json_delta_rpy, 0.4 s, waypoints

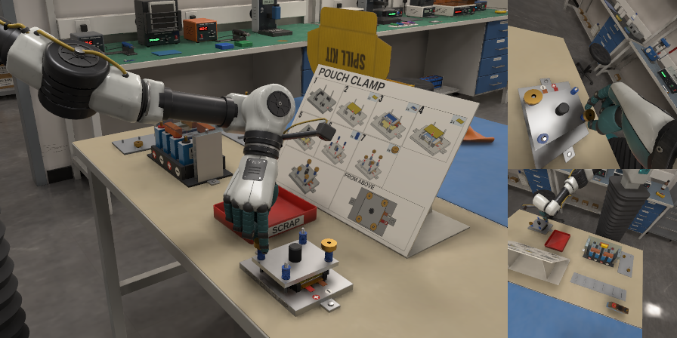R 131 -763 74, 0 0 -100, -99 -15 0, 6, tips 4 32 125, 26 60 126, 7 45 69, -10 41 62, -22 40 56. Base. Camera -525 -1067 514, 83 40 -40, 43 -90 -1

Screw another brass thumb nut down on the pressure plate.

{"arm": {"position": {"x": 0.3, "y": 0.3, "z": 0.4}, "rotation": {"roll": -0.1, "pitch": -0.1, "yaw": 0.6}, "grip": 0.00, "thumb": {"thumb_x": 13.8, "thumb_y": 7.3, "thumb_z": -3.0}, "index": {"index_x": -8.4, "index_y": -6.3, "index_z": -3.0}, "middle": {"middle_x": 0.0, "middle_y": -0.1, "middle_z": -0.9}, "little": {"little_x": 0.4, "little_y": 0.0, "little_z": -0.3}}, "base": {"forward": 0.4, "left": 0.7, "turn_left": 0.0}}
